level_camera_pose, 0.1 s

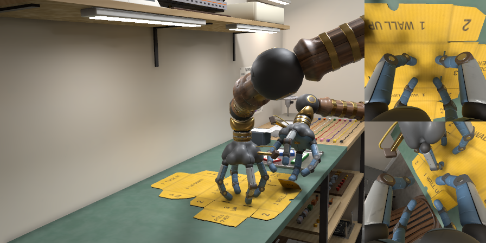R 340 384 1251, -40 67 -63, 36 74 56, 79, tips 0 -50 179, 49 0 179, 0 49 179, -49 0 179. L 181 452 1221, 0 100 -1, 22 -1 -98, 73, tips 0 48 178, 43 0 177, 0 -44 177, -44 0 177. Base. Camera 472, -1 17 99, 100 3 0
R585596563460567437536574556079t500500500i500500500m500500500r500500500 L545613555500600499522499402073t500500500i500500500m500500500r500500500 B500500500

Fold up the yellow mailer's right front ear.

R584600560459564435535577554079m500500499 L545616555499600500522500402079t500501501i506500502m500495502r496500502
